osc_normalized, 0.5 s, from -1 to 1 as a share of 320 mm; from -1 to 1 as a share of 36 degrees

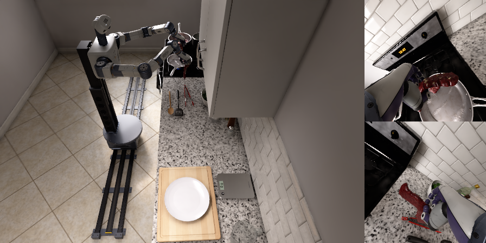R 721 -30 231, 1 0 -100, 100 -9 1, 0, tips 17 43 104, 18 58 109, 6 45 63, -10 43 56, -22 41 51. L 681 269 231, 0 0 -100, -98 -22 0, 0, tips 18 -39 104, 19 -58 106, 6 -45 63, -10 -43 56, -22 -42 51. Base. Camera 679 -1666 1333, 1 67 -75, 100 0 1

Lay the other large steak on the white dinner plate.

[0.000, 0.000, 0.000, 0.000, 0.000, 0.000, 1.00, 0.000, 0.000, 0.000, 0.000, 0.000, 0.000, 0.000, 0.000, 0.000, 0.000, 0.000, 0.000, 0.000, 0.000, 0.000, 0.000, 0.000, 0.000, 0.000, 0.000, 0.000, 0.99, 0.000, 0.000, 0.000, 0.000, 0.000, 0.000, 0.000, 0.000, 0.000, 0.000, 0.000, 0.000, 0.000, 0.000, 0.000, 0.004, -0.240, -0.048]
